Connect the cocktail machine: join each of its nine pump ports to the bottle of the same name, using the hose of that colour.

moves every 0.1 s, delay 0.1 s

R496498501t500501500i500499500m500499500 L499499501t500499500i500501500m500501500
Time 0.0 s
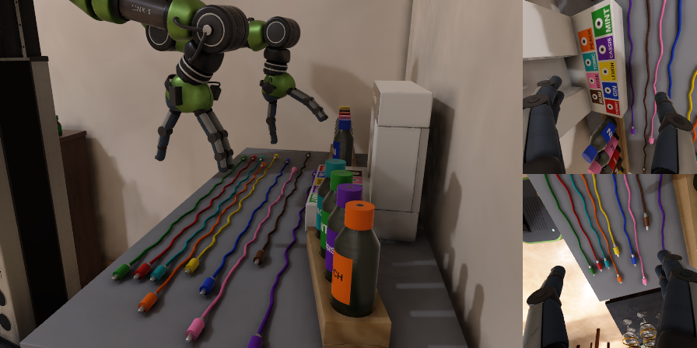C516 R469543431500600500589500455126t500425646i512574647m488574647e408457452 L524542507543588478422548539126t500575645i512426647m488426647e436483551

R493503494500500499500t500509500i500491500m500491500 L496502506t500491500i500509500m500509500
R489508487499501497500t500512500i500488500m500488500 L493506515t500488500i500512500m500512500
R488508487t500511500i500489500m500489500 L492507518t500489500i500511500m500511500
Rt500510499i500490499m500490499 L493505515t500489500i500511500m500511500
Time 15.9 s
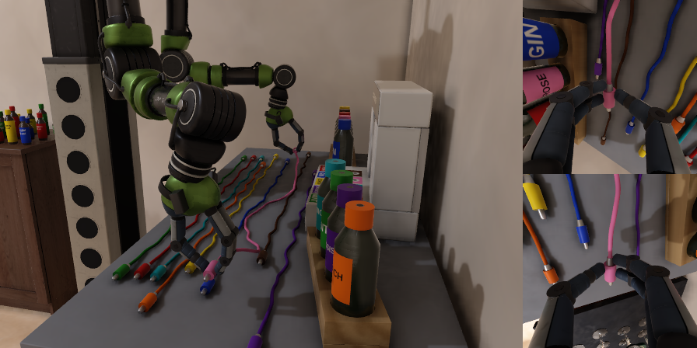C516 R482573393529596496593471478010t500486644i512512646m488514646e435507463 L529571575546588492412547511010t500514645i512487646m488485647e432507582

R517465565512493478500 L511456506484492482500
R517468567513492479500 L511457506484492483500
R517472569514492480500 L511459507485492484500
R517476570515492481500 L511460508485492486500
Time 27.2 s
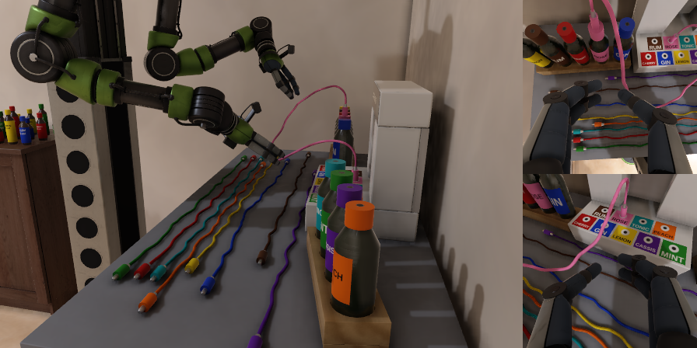C516 R510560503578560518527494404022t500480645i512519646m488519646e389499468 L525528577554583485465505406022t500520645i512481647m488481646e424505574

hold
hold
hold
hold
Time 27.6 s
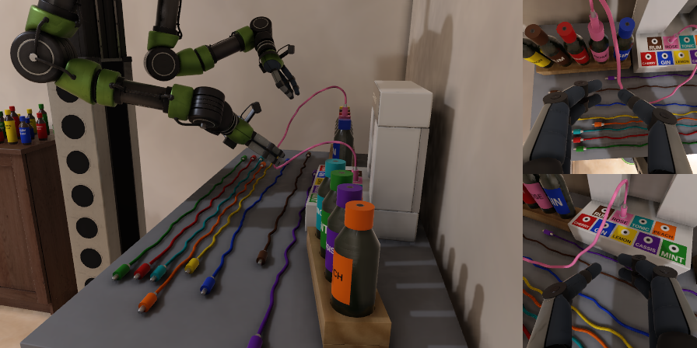C516 R510560503578560518527494404022t500480645i512519646m488519646e389499468 L525528577554583485465505406022t500520645i512481647m488481646e424505574

hold
hold
hold
hold
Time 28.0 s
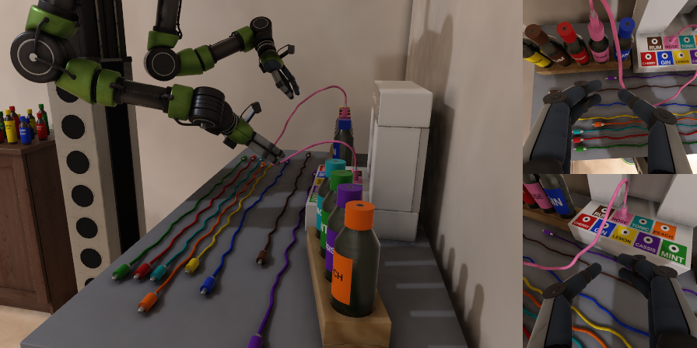C516 R510560503578560518527494404022t500480645i512519646m488519646e389499468 L525528577554583485465505406022t500520645i512481647m488481646e424505574

hold
hold
hold
hold
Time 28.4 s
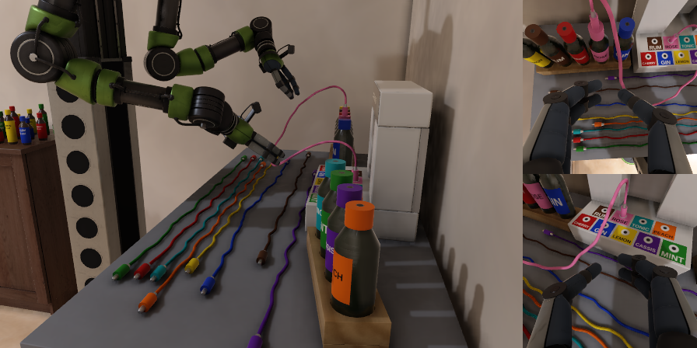C516 R510560503578560518527494404022t500480645i512519646m488519646e389499468 L525528577554583485465505406022t500520645i512481647m488481646e424505574

hold
R499503492497498502500 L497505507504503500500
R499506484494496503500 L495510514508506499500
R499510474490493504500 L494517522513509498500
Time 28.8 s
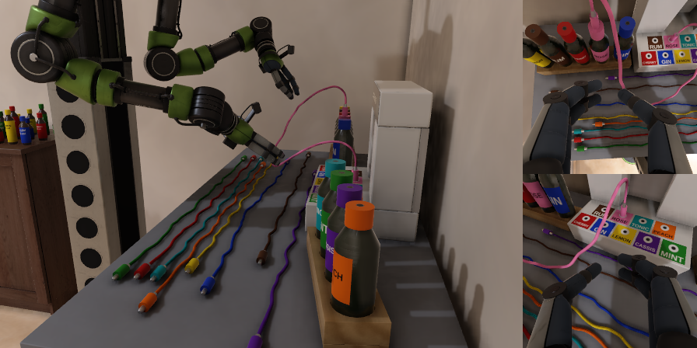C516 R510561502578560518528493404022t500480645i512519646m488519646e389499468 L525528578554583485464507407022t500520645i512481647m488481646e424505574

R499513468487491505500 L494522527516512498500
R499514462485490506500 L495528530519514498500
R499515458484489507500 L498531533520516498500
R498514456484489508500 L501534533520517499500
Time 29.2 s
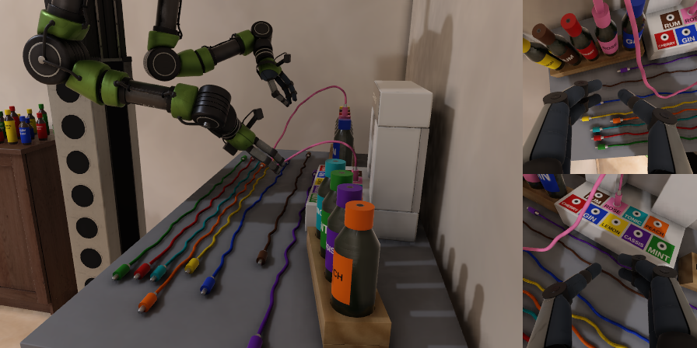C516 R509564492573566517537482409022t500480645i512519646m488519646e392500475 L523535587554584492454522414022t500520645i512481647m488481646e424505573

R498514454484489509500 L505535533519518500500
R497513454484489510500 L508536532518519502500
R497512453484489510500 L512537532517519503500
R496511453484488510500 L515536532516520504500
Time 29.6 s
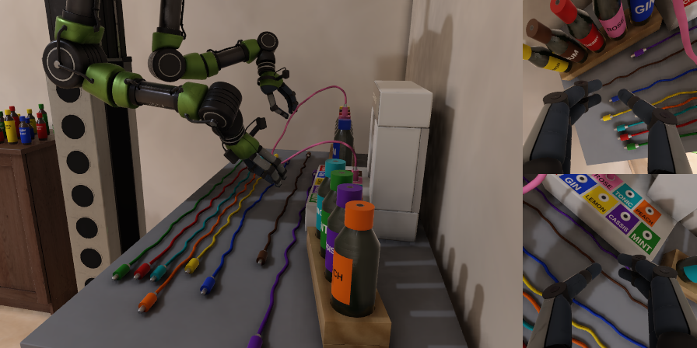C516 R509568480566573514548472417022t500480645i512519646m488519646e400502480 L525545596554584498441537428022t500520645i512481647m488481646e428506574

R495510454484488510500 L517535532515521506500
R495509455484488510500 L519533532514521507500
R494508456485488510500 L520532531513521508500
R494507457485488510500 L521531531512521510500
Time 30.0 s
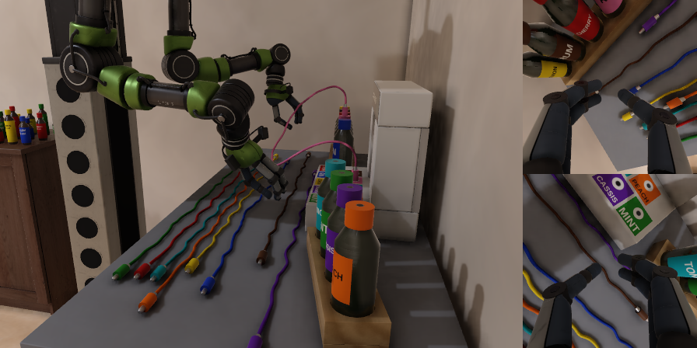C516 R507572466557582509562465429022t500480645i512519646m488519646e408505480 L530556605550587501425543450022t500520645i512481647m488481646e437507578

R494506457485488510500 L522529531512521511500
R493506459484488510500 L523527531511521512500
R493506460484489511500 L523526530511521512500
R493506461485489511500 L523525529510521512500
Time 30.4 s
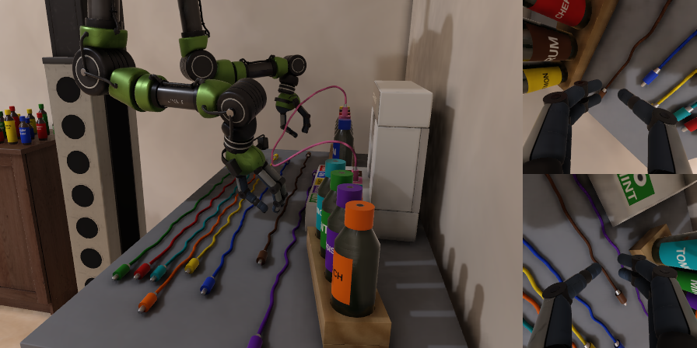C516 R505575451546589502575462446022t500480645i512519646m488519646e415506478 L537567616539592502411538476022t500520645i512481647m488481646e450507584

R492507461485489511500 L522524528510521513500
R492508462486488511500 L521523527509520513500
R493508464486488511500 L519522526509520513500
R493509468487488511500 L516520523508518512500
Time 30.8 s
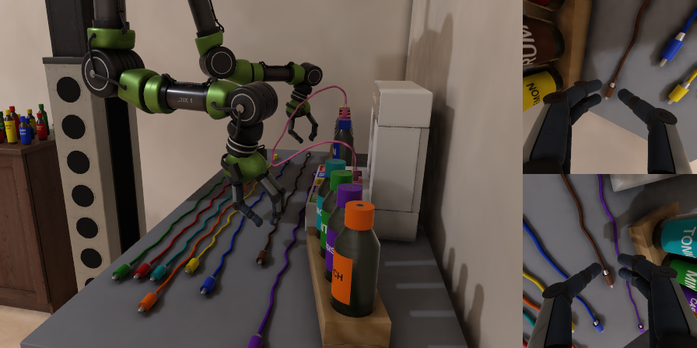C516 R503577441538592494584463459022t500480645i512519646m488519646e421507476 L543574624528596503404528497022t500520645i512481647m488481646e465504590

R494509472488490510500 L513517519507517510500
R495508478491492508500 L510514515505514508500
R496506484493494506500 L507510510504510506500
R497504490 L504506506502506504500
